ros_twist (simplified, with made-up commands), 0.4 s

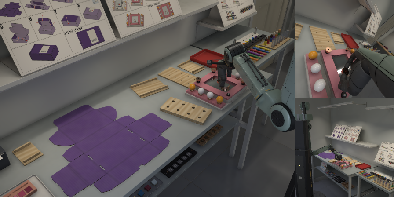R 256 -422 879, 0 -2 -100, -1 -100 2, 10, tips 23 35 129, 24 76 131, 8 53 76, -13 51 68. Base. Camera 459 813 1623, 11 -82 -57, -99 -12 -2

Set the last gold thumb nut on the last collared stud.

twist: {linear: {x: -0.097, y: 0.097, z: 0.002}, angular: {x: -0.02, y: -0.01, z: 0.46}}
gripper: {position: 0.000}
thumb: {thumb_x: 0.000, thumb_y: 0.000, thumb_z: 0.000}
index: {index_x: 0.000, index_y: 0.000, index_z: 0.000}
middle: {middle_x: 0.000, middle_y: 0.000, middle_z: 0.000}
ring: {ring_x: 0.000, ring_y: 0.000, ring_z: 0.000}
cmd_vel: {linear: {x: 0.000, y: 0.000}, angular: {z: 0.000}}
